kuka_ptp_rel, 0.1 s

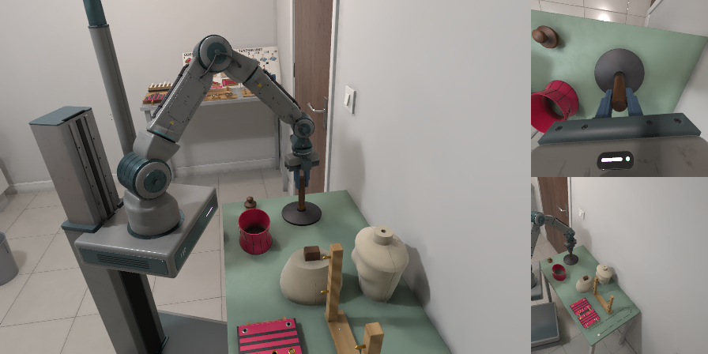R joints -60 40 -27 104 25 42 76, 451 326 931, 0 0 -100, 84 55 0, 23. Torso joints 569. Base. Camera 594 -722 1569, -22 84 -50, 97 23 -5

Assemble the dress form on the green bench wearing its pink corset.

PTP_REL {A1 -1.95, A2 0.83, A3 -2.70, A4 0.03, A5 2.58, A6 0.70, A7 9.97}
GRIP(0.1)
